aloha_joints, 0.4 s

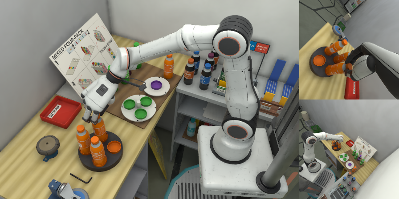R joints 20 10 114 42 50 -134, 624 -73 188, 28 -14 -95, 54 84 4, 22, tips 21 45 176, 34 88 178, 9 90 178, -15 61 79, -31 59 72. Torso joints 528. Camera 360 670 1125, 4 -67 -74, -100 -6 0
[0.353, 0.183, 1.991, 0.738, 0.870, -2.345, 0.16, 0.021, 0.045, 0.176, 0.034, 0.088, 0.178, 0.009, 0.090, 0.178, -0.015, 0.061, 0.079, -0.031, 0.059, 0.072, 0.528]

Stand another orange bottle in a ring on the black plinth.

[0.352, 0.183, 1.993, 0.740, 0.869, -2.348, 0.25, 0.021, 0.038, 0.176, 0.034, 0.095, 0.178, 0.009, 0.097, 0.178, -0.015, 0.060, 0.081, -0.031, 0.058, 0.074, 0.528]
